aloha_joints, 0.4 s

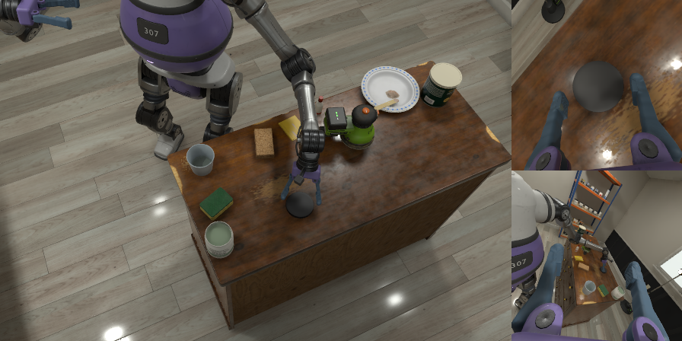R joints 65 20 -24 93 -53 85 -51, 425 -54 522, -40 91 -11, 87 41 26, 100. L joints 4 45 19 77 -133 68 -12, 477 656 39, 49 10 -87, 21 -98 0, 100. Torso joints 281. Camera 1164 724 1414, -46 -15 -87, -35 93 2
[0.074, 0.794, 0.327, 1.339, -2.323, 1.191, -0.201, 1.00, 1.128, 0.349, -0.415, 1.626, -0.924, 1.486, -0.895, 1.00, 0.281]

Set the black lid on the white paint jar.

[0.119, 0.777, 0.284, 1.264, -2.335, 1.141, -0.227, 1.00, 1.128, 0.350, -0.415, 1.627, -0.924, 1.486, -0.895, 1.00, 0.281]
